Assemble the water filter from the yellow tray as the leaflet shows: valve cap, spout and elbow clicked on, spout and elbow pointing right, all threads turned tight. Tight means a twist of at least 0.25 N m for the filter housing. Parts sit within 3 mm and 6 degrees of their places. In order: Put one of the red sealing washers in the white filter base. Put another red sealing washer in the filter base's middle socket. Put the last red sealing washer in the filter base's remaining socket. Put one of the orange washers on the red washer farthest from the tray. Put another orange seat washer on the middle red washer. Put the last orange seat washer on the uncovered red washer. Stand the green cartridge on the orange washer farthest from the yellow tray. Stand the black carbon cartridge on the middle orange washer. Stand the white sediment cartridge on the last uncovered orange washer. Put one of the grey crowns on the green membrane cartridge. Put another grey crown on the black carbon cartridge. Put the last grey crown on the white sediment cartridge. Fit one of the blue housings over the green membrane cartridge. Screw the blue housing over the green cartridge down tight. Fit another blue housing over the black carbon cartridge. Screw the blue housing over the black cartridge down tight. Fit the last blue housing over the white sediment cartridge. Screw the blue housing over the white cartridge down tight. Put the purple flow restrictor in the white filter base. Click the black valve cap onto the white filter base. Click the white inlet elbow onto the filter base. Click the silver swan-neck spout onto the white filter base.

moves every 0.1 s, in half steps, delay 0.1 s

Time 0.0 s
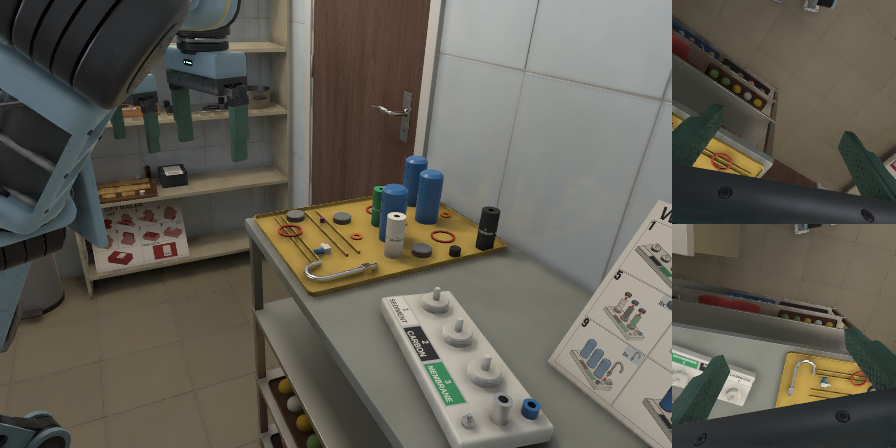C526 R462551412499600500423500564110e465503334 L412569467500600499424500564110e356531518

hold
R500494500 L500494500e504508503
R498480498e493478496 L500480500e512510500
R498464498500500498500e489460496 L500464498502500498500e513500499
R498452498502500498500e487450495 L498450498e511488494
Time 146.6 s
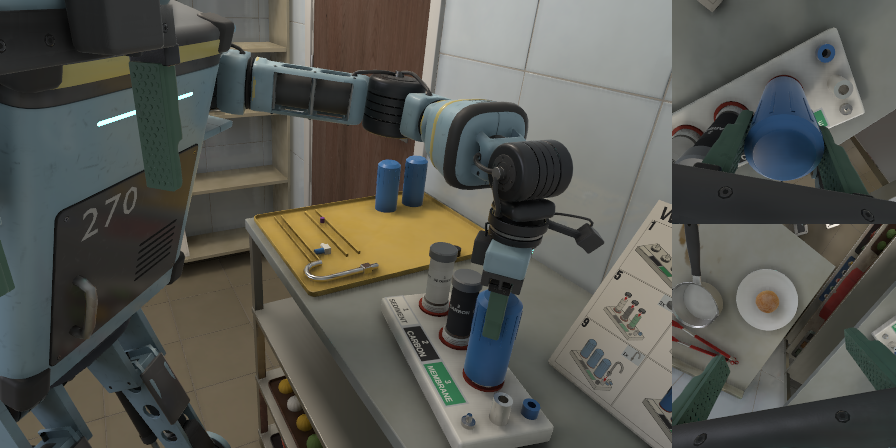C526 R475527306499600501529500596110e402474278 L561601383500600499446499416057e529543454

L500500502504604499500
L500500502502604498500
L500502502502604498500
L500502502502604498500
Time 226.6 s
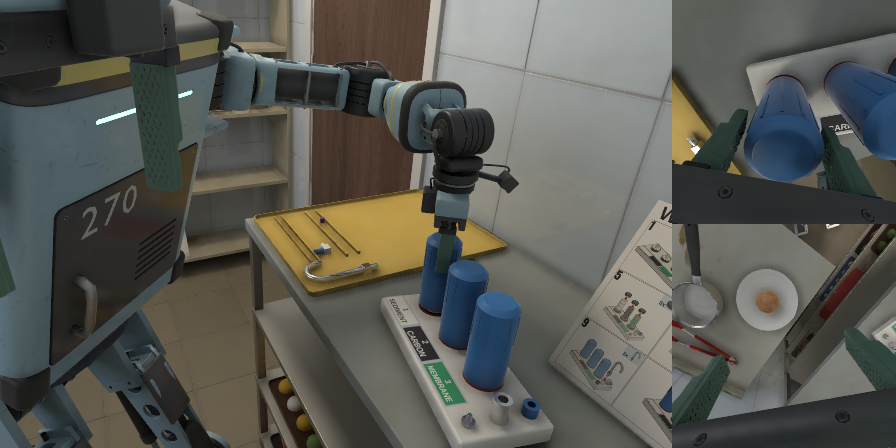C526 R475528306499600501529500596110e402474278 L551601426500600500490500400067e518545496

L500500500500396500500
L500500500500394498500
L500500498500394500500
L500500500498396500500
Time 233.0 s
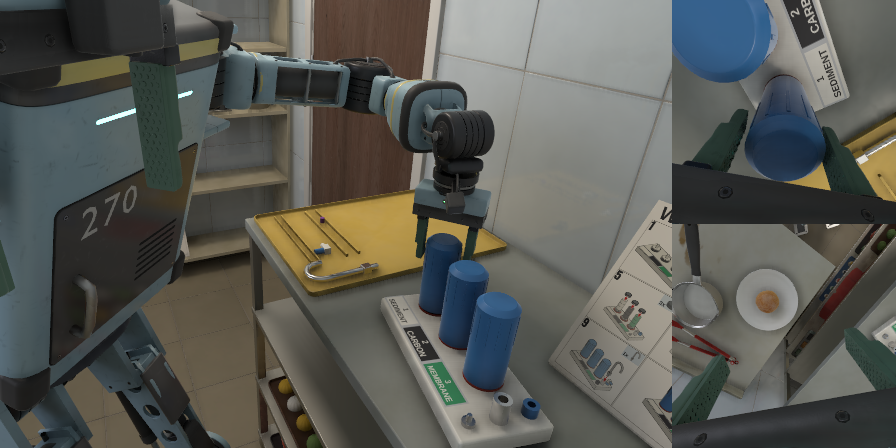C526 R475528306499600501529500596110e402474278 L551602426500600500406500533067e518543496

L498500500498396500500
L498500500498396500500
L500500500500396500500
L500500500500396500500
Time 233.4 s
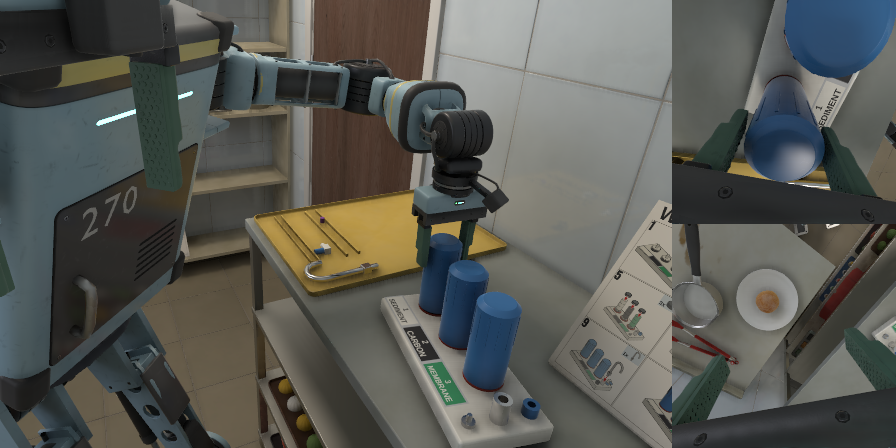C526 R475527306499600501529500596110e402474278 L551602426500600500410500457067e518544496

L500500500500396500500e500498500
L500500500500396500500
L500500500500396498500
L500500500500396498500
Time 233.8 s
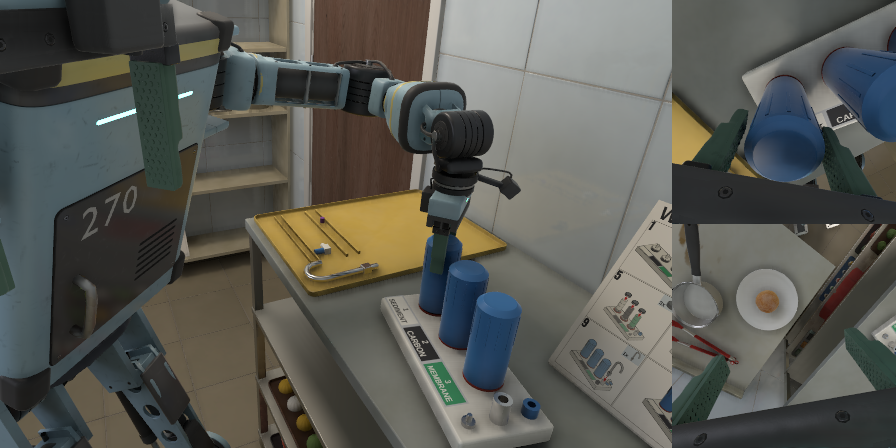C526 R475527306499600501529500596110e402474278 L551602426500600500468500405067e518545496

L500500500500398500500
L500502500500396500500
L500500498500396500500e500500500
L500500498500396500500
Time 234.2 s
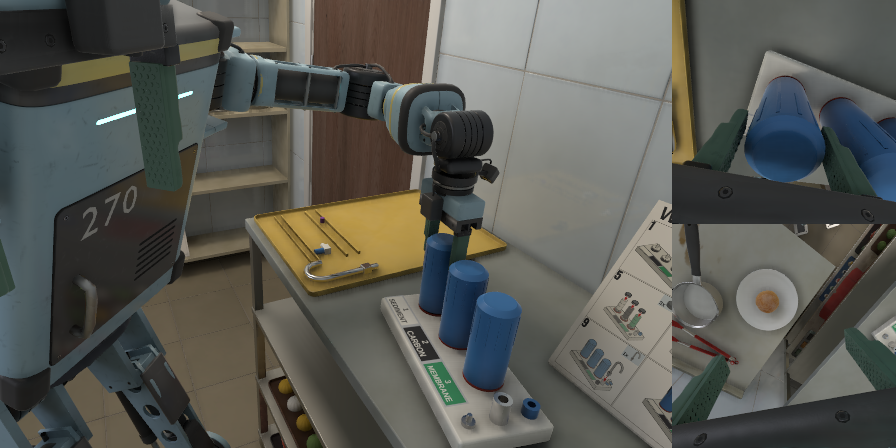C526 R475527306499600501529500596110e402474278 L551602426500600500545500411067e518546496

L500500500500396500500
L500500500500396500500
L500500500500404500500
L500500500500440498500
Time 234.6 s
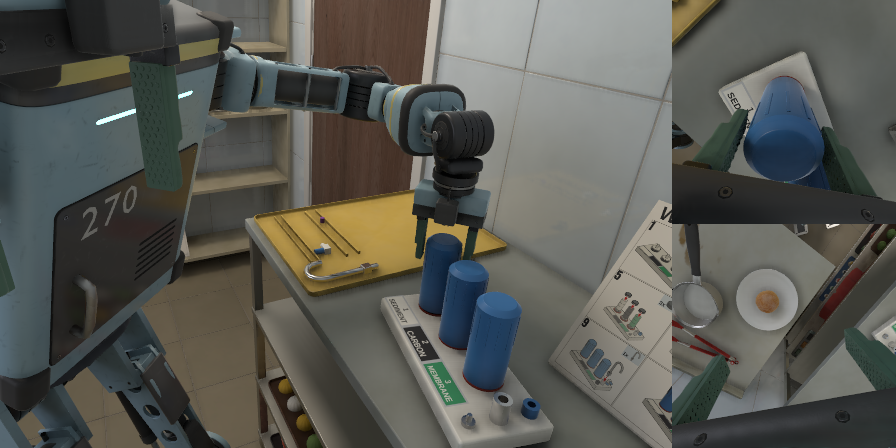C526 R475527306499600501529500596110e402474278 L551602426499600500595501470067e518547495

hold
L500500500500498500500
L500500500500500500480
hold
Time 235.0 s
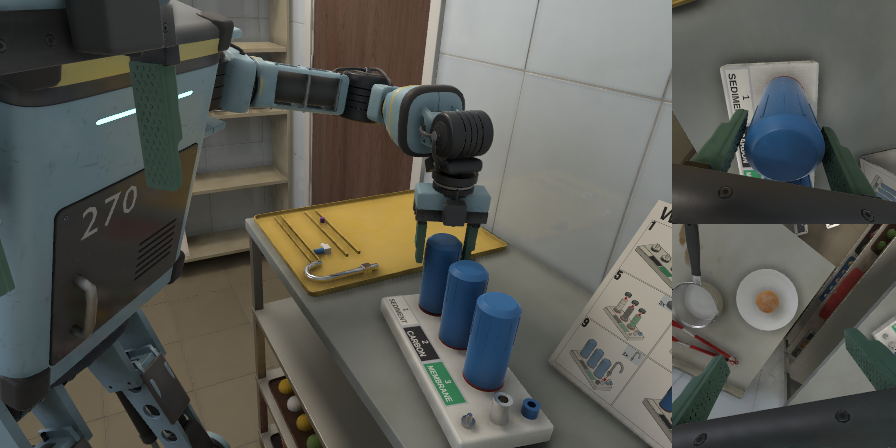C526 R475527306499600501529500596110e402474278 L551602426500600500600500496067e518548495

hold
hold
L500500500500508500500
L500500500500544502500
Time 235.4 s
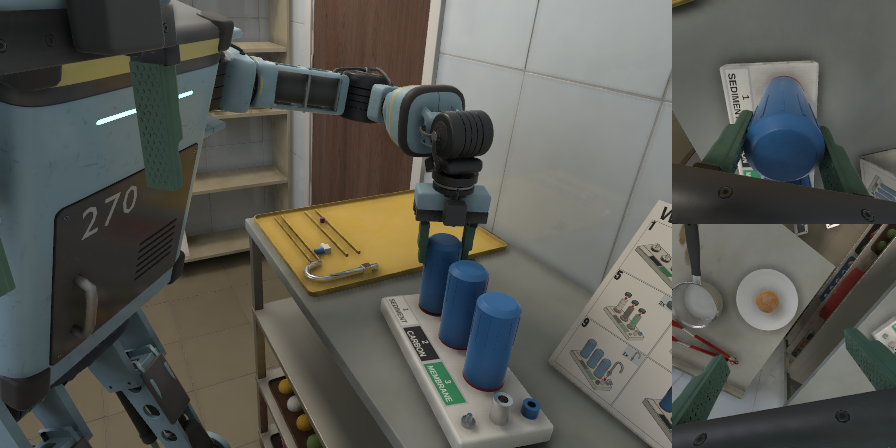C526 R475527306499600501529500596110e402474278 L551602426500600500600500496058e518548495

L500500500500582502500e502490502
L500500500500598502500
L500500500500602502500
L500500502502600502500
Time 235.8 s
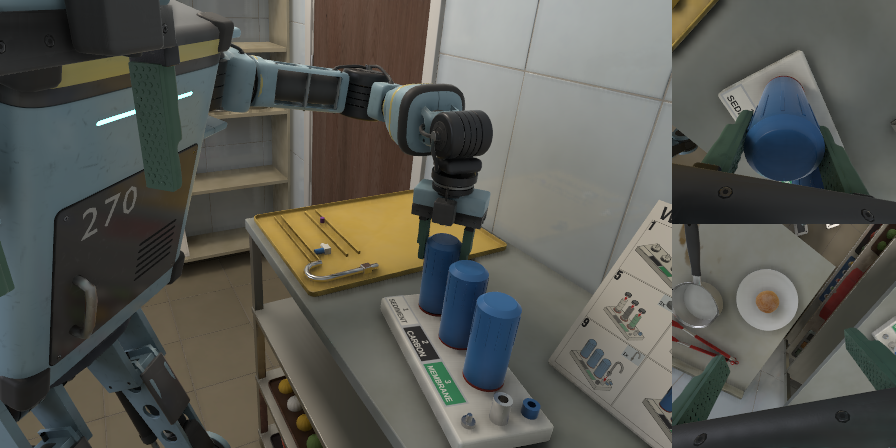C526 R475528306499600501529500596110e402474278 L551602426500600500585500447058e518547496

L500500502502600502500
L500500502502602502500
L500500500502602502500e502488498
L500500500502602500500
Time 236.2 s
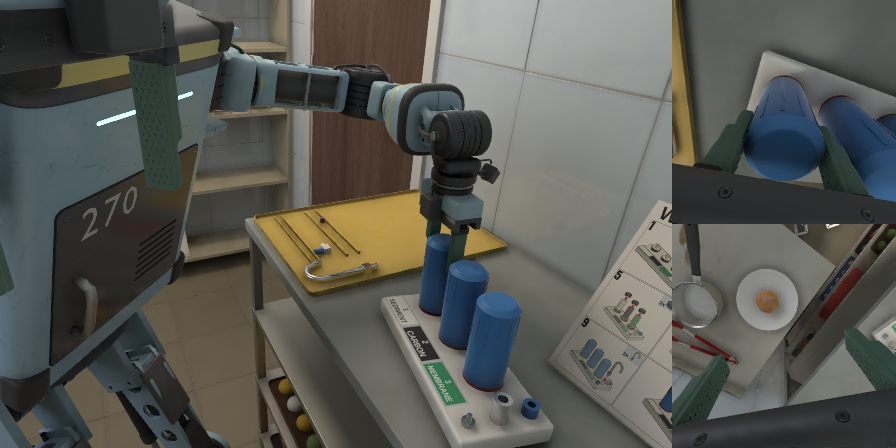C526 R475527306499600501529500596110e402474278 L551602426501600499524499403058e518546496

L502500502502602500500
L502500502504602501500
L502500500504602501500
L502500500504602501500
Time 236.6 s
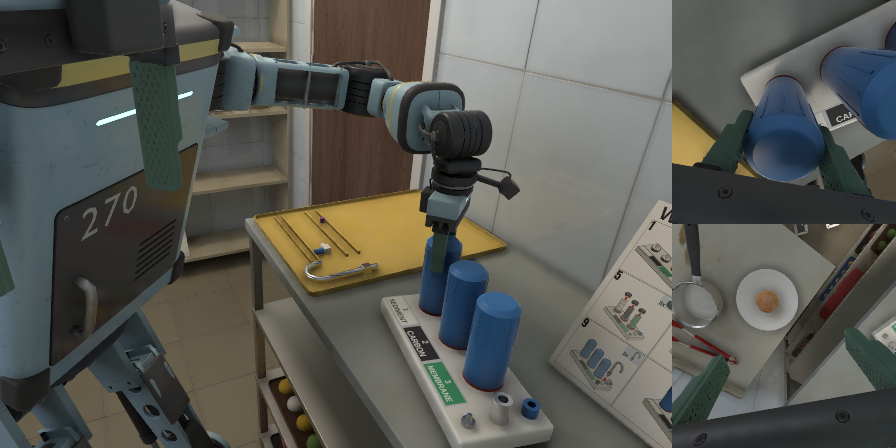C526 R475528306499600501529500596110e402474278 L551602426500600499449499414058e518545496

L502500500502602498500
L502500500502602498500e502490498
L502500500502602498500
L502500500502602498500
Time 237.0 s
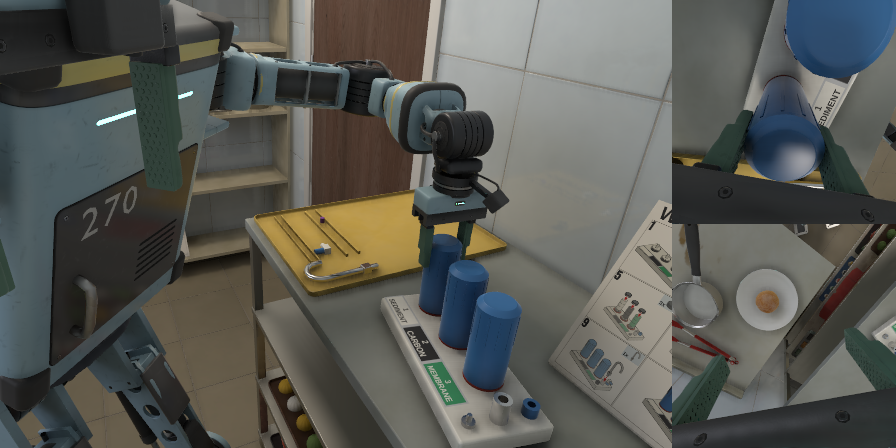C526 R475527306499600501529500596110e402474278 L551602426499600499403499474058e518544496

L502500500502600498500
L502500500500602498500
L502500500500604498500
L502500500500602498500e502490500
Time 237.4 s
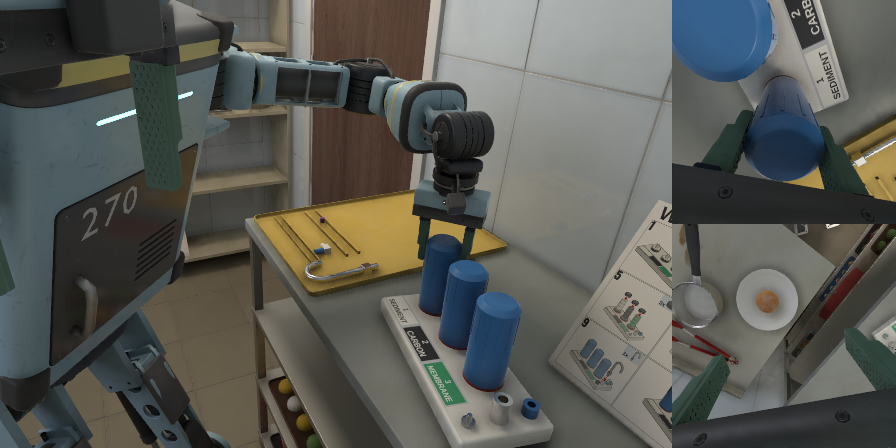C526 R475527306499600501529500596110e402474278 L551602426499600499413499549058e518543496

L500500500500594498500
L500500500500558498500
L500500500500520498500
L500500500500506498500
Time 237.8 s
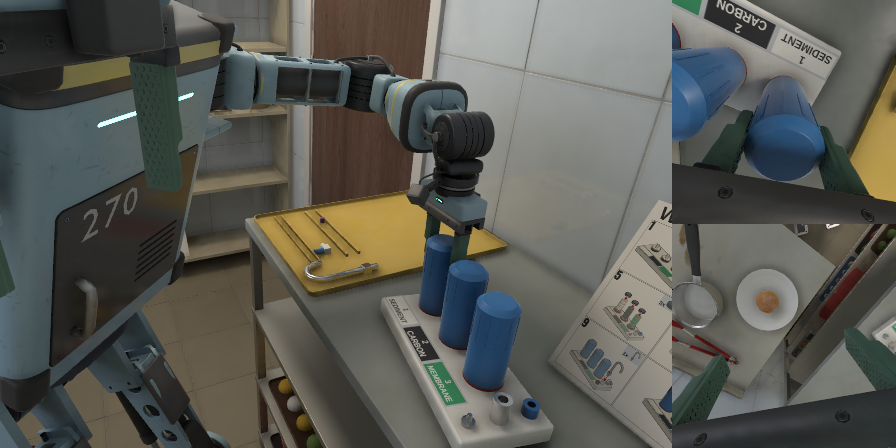C526 R475528306499600501529500596110e402474278 L551602426499600500458500591058e519542496

hold
L500500500500506500500
L500500500500518500500
L500500500500530500500
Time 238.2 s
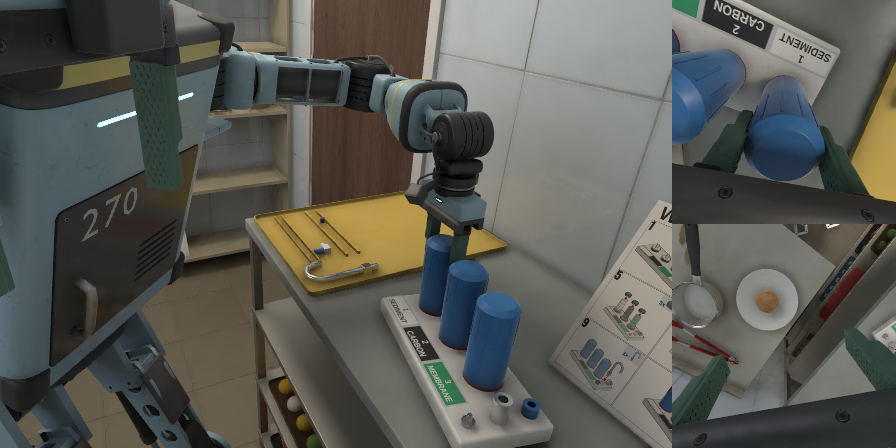C526 R475527306499600501529500596110e402474278 L551602426500600500461500592058e519542496

L500500500500526500500
hold
hold
L500500500500506500510
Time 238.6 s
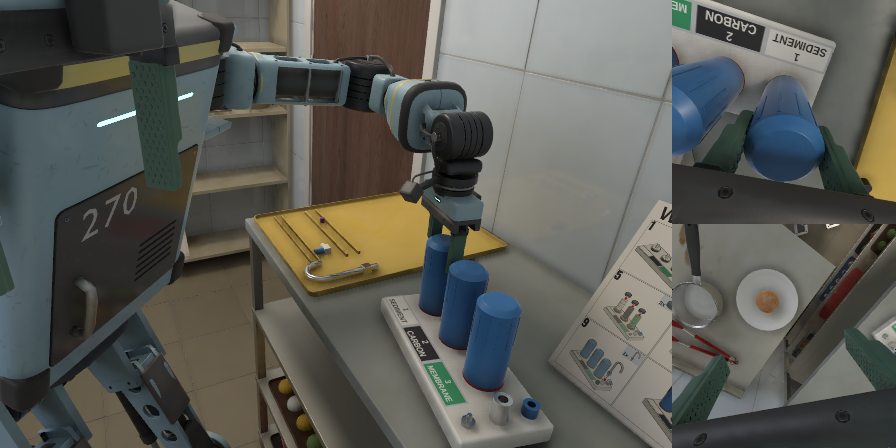C526 R475527306499600501529500596110e402474278 L551602426500600499471501596058e519542496

L500500500500506500509
hold
hold
hold
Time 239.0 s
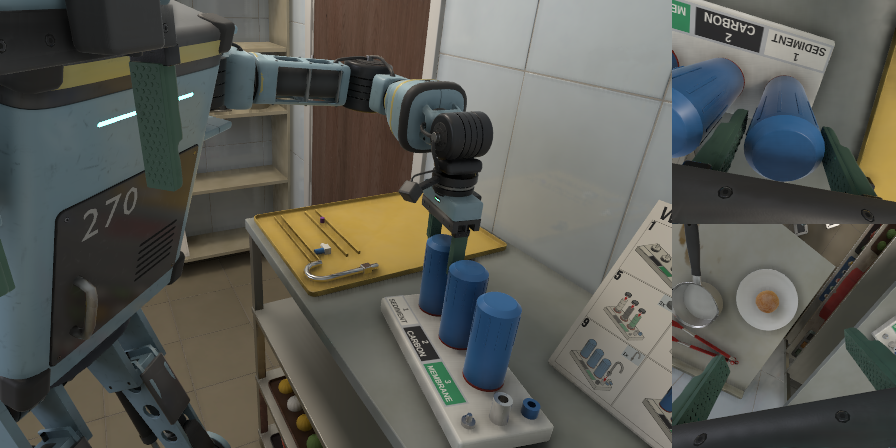C526 R475527306499600501529500596110e402474278 L551602426500600499473501596067e519542496

hold
L500480500
L500458500
L497436505
L491426514500500500460
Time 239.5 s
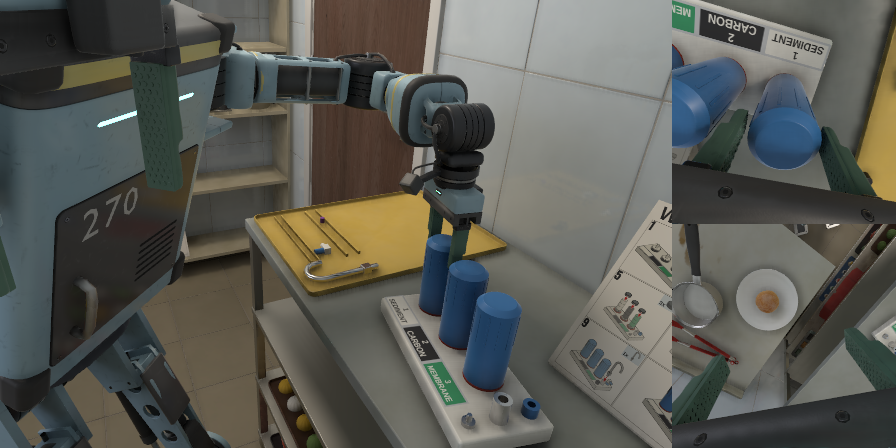C526 R475527306499600501529500596110e402474278 L551598426500600499474501596067e519540496

L477440542500502500460
L461464571502502502466
L453482588502502502500
L451492590500504500500
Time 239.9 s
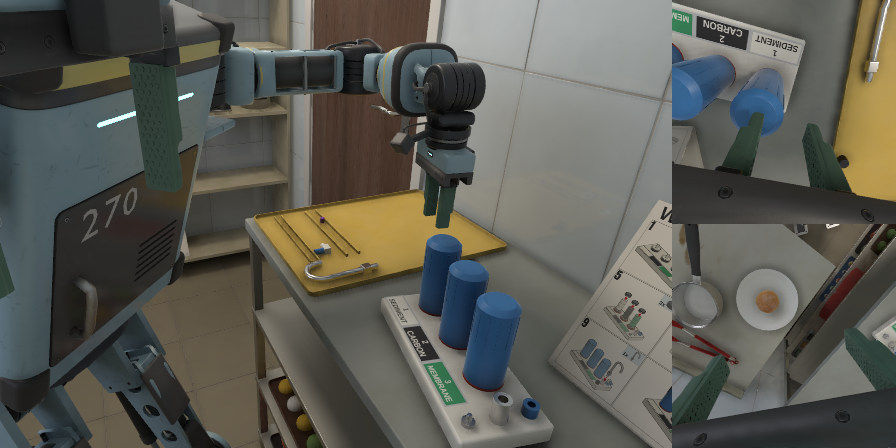C526 R475528306499600501529499596110e402474278 L546585435500600500475500597031e513536505

L451498590500506500500
L451500588
L451502588500504502500
L451502590500506502500
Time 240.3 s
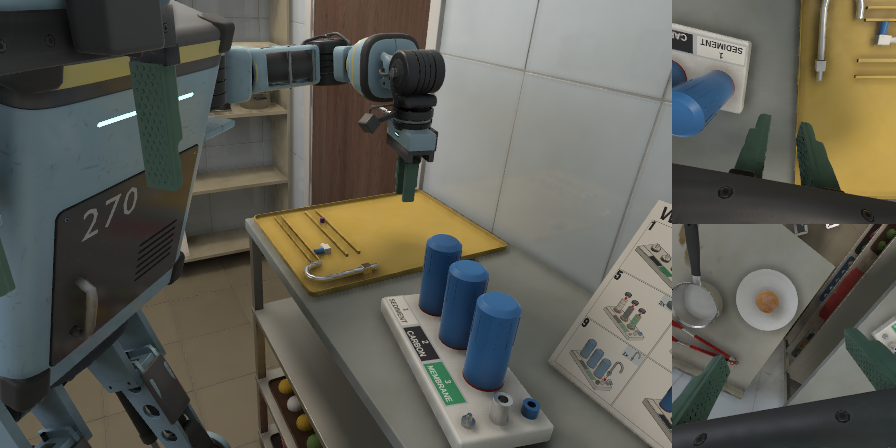C526 R475527306499600501529499596110e402474278 L535584454500600500478500597026e497535522

L451500590502506500500
L451500590502506500500
L451504590
L451506590500504502500e391496532
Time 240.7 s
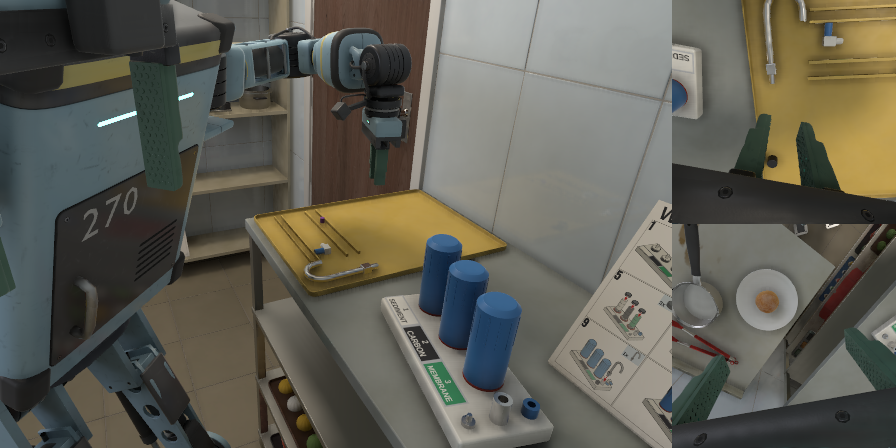C526 R475527306499600501529499596110e402474278 L524584474500600500482500598026e475534534

L451510588500506500500e391500522
L451518588500506500500
L453526586502504502500
L456532585502504500500
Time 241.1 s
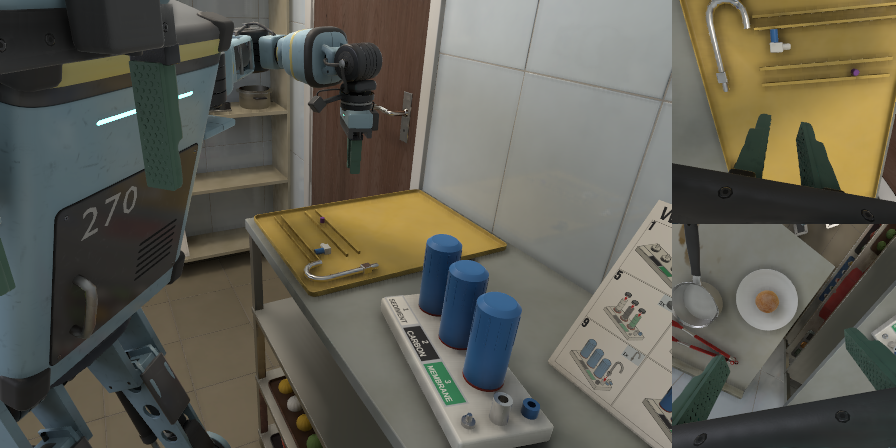C526 R475527306499600501529499596110e402474278 L513587494500600499486501599026e450533540

L457544581e413498494
L458554573500502500500e428500491
L465568562500502500500e449498491
L472580553500502500500e471498494
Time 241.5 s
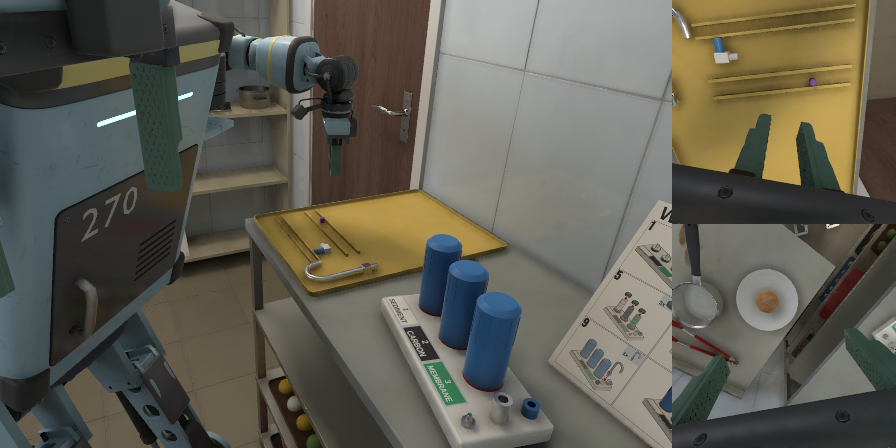C526 R475528306499600501529499596110e402474278 L504596511500600500488500599026e432532538

L480584537e492504498
L487584522e508506502
L494570511e516506503
L499548506502500500500e516506503
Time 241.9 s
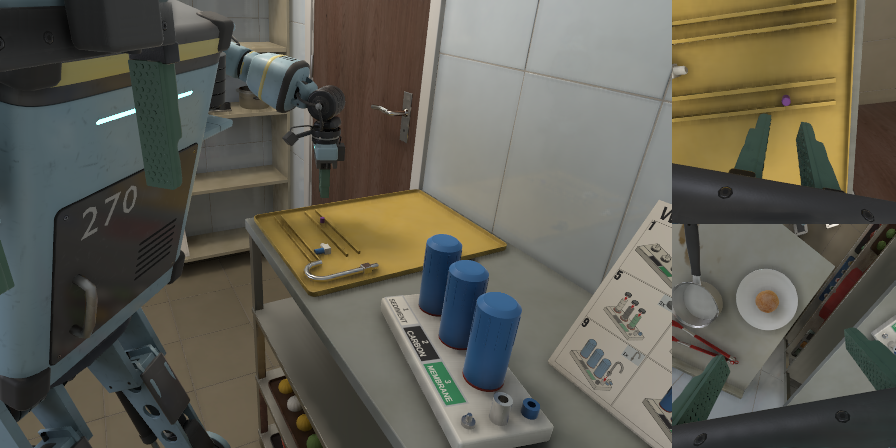C526 R475527306500600501529499596110e402474278 L499615520500600499489501599026e429532538

L502524500
hold
hold
hold
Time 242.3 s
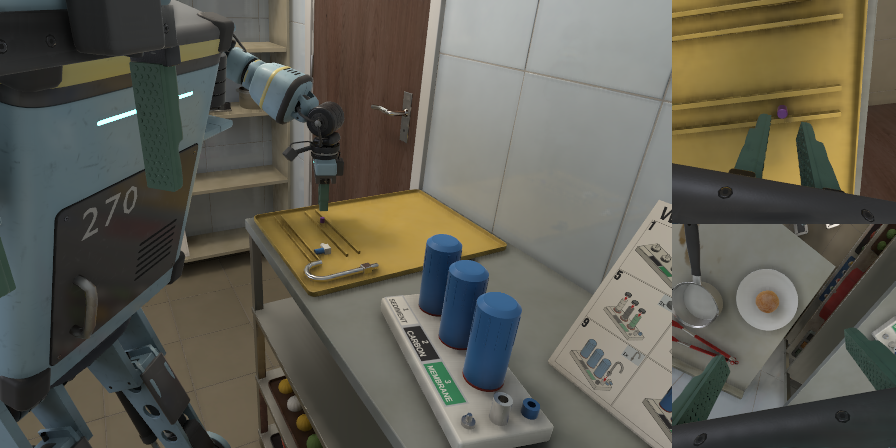C526 R475527306499600501529500596110e402474278 L499621521500600500489500599026e431533538

L498514500
L498526498
L500530498
L500528498
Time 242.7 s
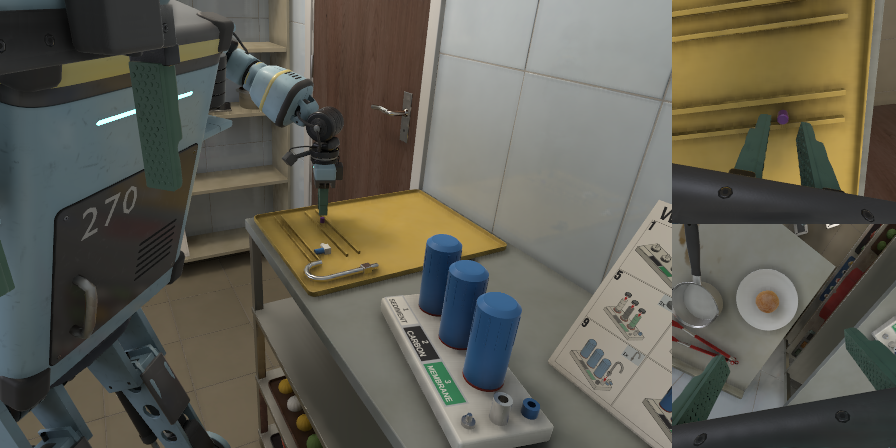C526 R475527306499600501529500596110e402474278 L498625520500600500489500599026e432533539

L500522500
L500516500
hold
L500502500
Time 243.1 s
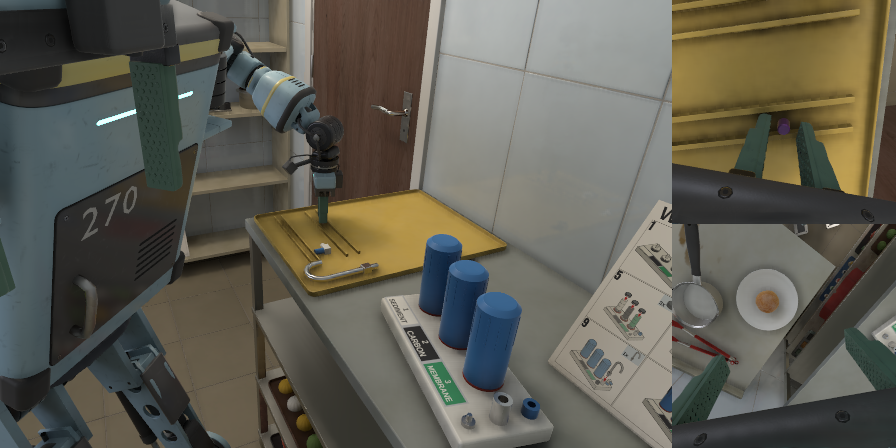C526 R475527306499600501529500596110e402474278 L498630520500600500489500599026e435534539

L500500500500500500482e496508499
hold
hold
hold
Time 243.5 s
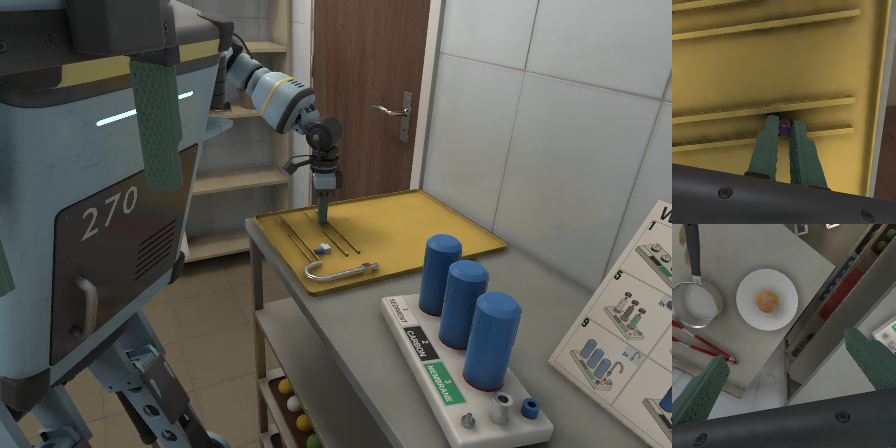C526 R475527306499600501529500596110e402474278 L498630520500600500489500599010e435535539

hold
hold
L500478500500500500497
L500452498
L504430491500502500500e472490496
